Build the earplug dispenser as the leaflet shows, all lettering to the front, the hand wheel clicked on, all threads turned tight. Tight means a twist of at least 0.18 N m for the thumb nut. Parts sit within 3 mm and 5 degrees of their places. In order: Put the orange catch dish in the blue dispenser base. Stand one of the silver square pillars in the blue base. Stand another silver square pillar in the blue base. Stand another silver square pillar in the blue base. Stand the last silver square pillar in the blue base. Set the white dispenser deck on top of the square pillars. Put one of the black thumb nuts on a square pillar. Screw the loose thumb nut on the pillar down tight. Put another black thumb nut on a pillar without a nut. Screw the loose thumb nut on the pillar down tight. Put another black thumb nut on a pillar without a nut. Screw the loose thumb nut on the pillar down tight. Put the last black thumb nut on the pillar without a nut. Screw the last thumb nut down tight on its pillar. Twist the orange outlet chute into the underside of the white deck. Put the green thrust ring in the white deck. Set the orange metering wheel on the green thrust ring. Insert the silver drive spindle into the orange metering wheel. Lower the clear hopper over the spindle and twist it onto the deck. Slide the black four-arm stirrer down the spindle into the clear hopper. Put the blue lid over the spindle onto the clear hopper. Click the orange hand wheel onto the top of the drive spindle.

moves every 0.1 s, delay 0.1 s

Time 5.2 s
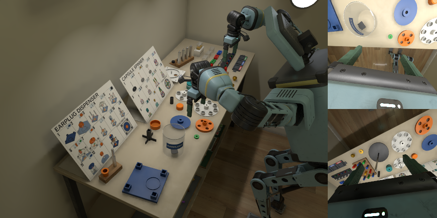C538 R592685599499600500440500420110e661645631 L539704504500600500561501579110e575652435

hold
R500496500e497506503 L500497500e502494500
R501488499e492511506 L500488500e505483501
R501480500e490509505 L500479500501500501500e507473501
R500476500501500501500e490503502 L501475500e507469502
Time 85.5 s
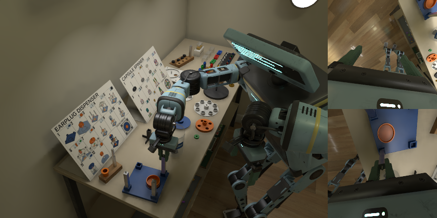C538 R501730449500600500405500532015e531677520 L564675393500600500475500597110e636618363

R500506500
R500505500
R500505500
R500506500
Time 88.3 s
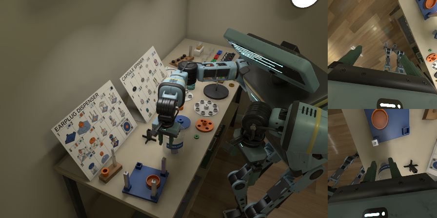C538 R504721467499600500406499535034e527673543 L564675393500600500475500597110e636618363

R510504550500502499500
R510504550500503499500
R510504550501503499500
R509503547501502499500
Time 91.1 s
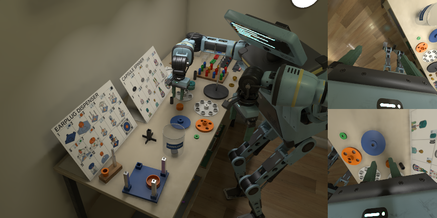C538 R520723555499600500409499542034e544675629 L571675443500600500476500597110e643618412

B495490500
hold
hold
hold
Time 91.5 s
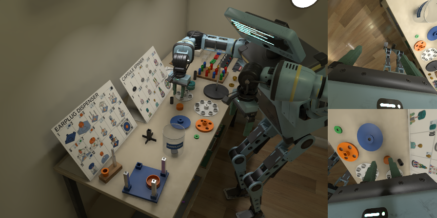C538 R521723559499600500409499542034e544675632 L572675447500600500476500597110e643618415

hold
hold
hold
hold
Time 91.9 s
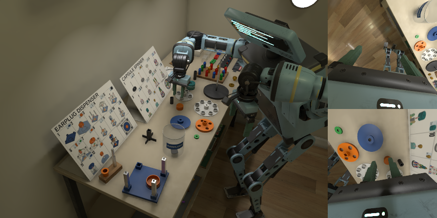C538 R520723559499600500409499542034e544675632 L572675446500600500476500597110e643618415

hold
R502500510
R504500523500501500500
R507499538500502500500
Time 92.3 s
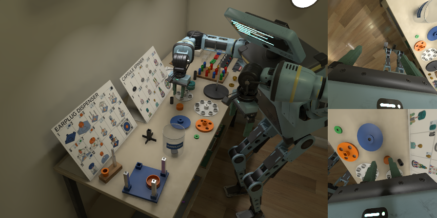C538 R521723562499600500409499542034e546676636 L572675446500600500476500597110e643618415

R509499547500503500500
R510499552500503500500
R510500553500503499500
R510500553500503499500
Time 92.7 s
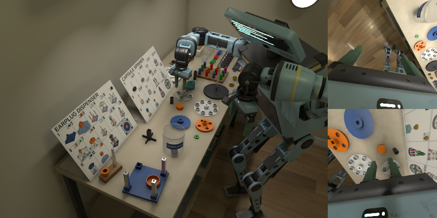C538 R524723582499600500411499546034e559676654 L572675446500600500476500597110e643618415

R510499552500503500500
R510499552500502500500
R510499553500502499500
R510499553501503499500
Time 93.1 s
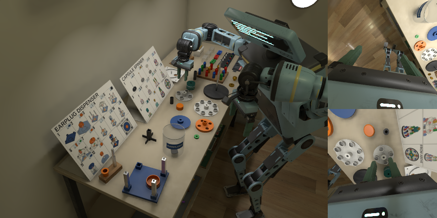C538 R528723605499600500413499549034e576676669 L572675446500600500476500597110e643618415

R510500552501503500500
R510500553500503500500
R510499553500503500500
R510499553500503500500
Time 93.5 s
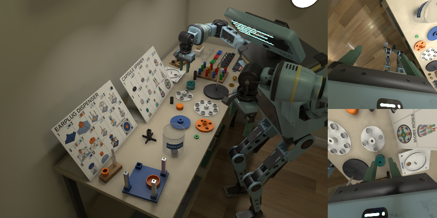C538 R533722628500600500415500553034e595674677 L572675446500600500476500597110e643618415

R510499552501503500500e536498510
R510499552501503500500e534501508
R510499553500502500500
R510500553500502500500
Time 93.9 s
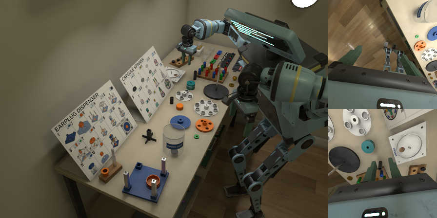C538 R537722651499600500418499557034e610674680 L572675446500600500476500597110e643618415

R510500552501503499500
R510499552501503500500
R510499552500503500500e517502501
R510499553500503500500
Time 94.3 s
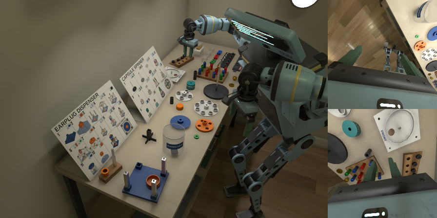C538 R540722671500600500420500559034e616673681 L572675446500600500476500597110e643618415

R509500553500503500500
R510500552501503500500
R510499552501503500500
R510499553e495502500
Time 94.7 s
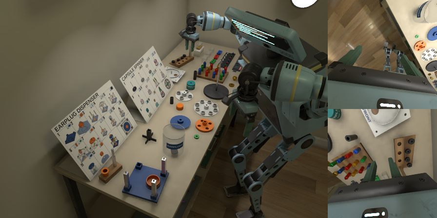C538 R544722694500600500422500563034e620673681 L572675446500600500476500597110e643618415

R509499552501502500500e490503500
R509499549501503500500e487501500
R508499544500503500500e485500499
R506499533
